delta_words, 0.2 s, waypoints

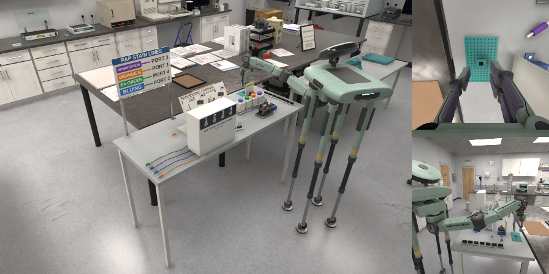R 339 1054 2436, 0 100 -1, 62 0 -78, 38. Base. Camera 2023, 0 55 83, 100 1 0

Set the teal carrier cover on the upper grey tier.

R down 6 tipaway 0 B499500500
